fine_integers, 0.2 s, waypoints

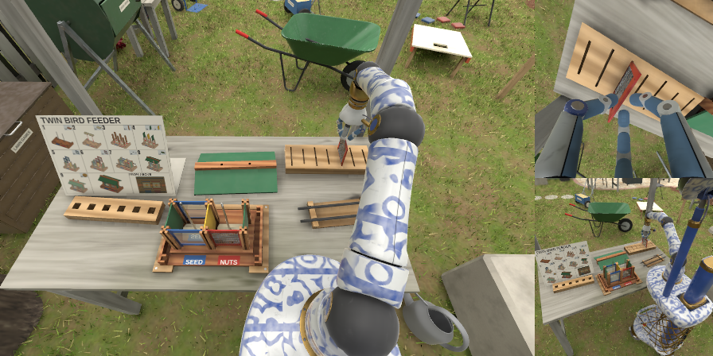R 674 -142 946, 0 -1 -100, 2 100 -1, 20, tips 0 -18 146, 16 9 147, -15 9 147. Base. Head 0 54. Camera 13 151 1594, 59 0 -81, 0 -100 0
67357,-14195,94595,345,31369,-86,1992,0,-1821,14633,1556,909,14695,-1533,875,14669,0,0,0,3,9428

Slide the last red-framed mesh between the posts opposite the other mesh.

67324,-14180,93196,339,31368,-87,2009,0,-1829,14633,1539,926,14695,-1545,874,14666,13,-4,-1,17,9432
